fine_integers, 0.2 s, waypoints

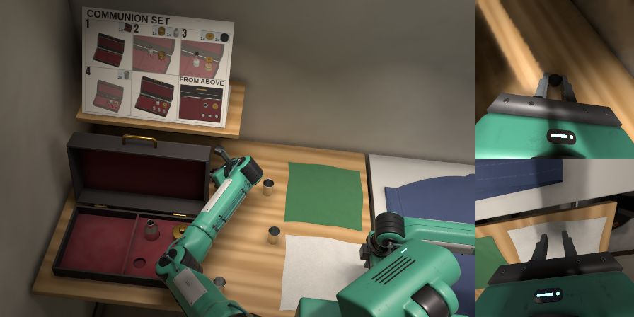R 459 -90 58, 0 1 -100, -100 0 0, 30. L 785 398 19, 45 56 -69, 78 -62 1, 24. Base. Camera -321 285 1355, 66 2 -75, 9 -99 6
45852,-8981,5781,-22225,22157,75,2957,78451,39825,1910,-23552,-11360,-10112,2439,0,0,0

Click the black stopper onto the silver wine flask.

45852,-8993,5779,-22227,22159,66,2957,77502,38723,3078,-23699,-11170,-10155,1457,-8,-9,-1
